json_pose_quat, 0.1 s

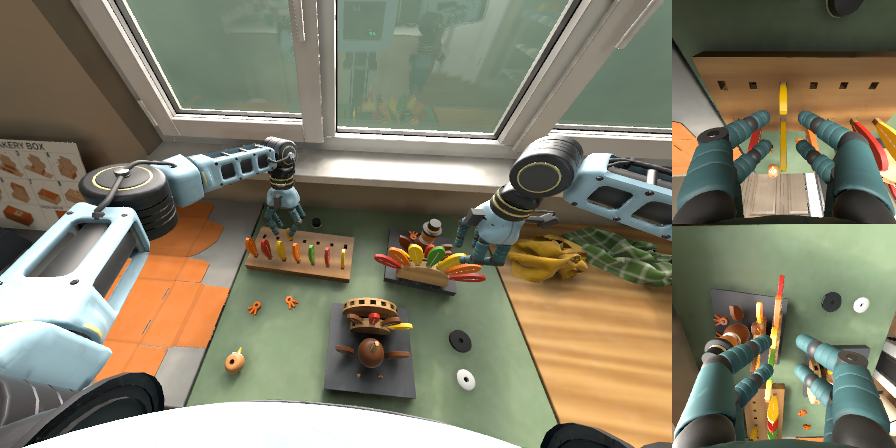R 412 -259 219, 0 0 -100, -100 0 0, 24, tips 19 -20 131, 19 20 131, -19 20 131, -19 -20 131. L 519 192 107, -34 2 -94, -6 -100 1, 28, tips 19 22 131, 19 -22 131, -19 -22 131, -19 22 131. Base. Camera 130 6 633, 62 6 -78, 9 -100 0
{"right": {"position": [0.412, -0.259, 0.219], "rotation": [0.002, 0.706, -0.708, 0.000], "gripper": 0.024, "thumb": [0.019, -0.020, 0.131], "index": [0.019, 0.020, 0.131], "middle": [-0.019, 0.020, 0.131], "ring": [-0.019, -0.020, 0.131]}, "left": {"position": [0.519, 0.192, 0.107], "rotation": [0.002, -0.984, 0.031, 0.174], "gripper": 0.028, "thumb": [0.019, 0.022, 0.131], "index": [0.019, -0.022, 0.131], "middle": [-0.019, -0.022, 0.131], "ring": [-0.019, 0.022, 0.131]}, "base": [0.000, 0.000, 0.000]}

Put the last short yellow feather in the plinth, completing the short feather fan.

{"right": {"index": [0.019, 0.021, 0.131]}, "left": {"position": [0.517, 0.193, 0.092], "rotation": [0.007, -0.985, 0.026, 0.171], "gripper": 0.018, "thumb": [0.019, 0.017, 0.131], "index": [0.019, -0.017, 0.131], "middle": [-0.019, -0.017, 0.131], "ring": [-0.019, 0.017, 0.131]}}
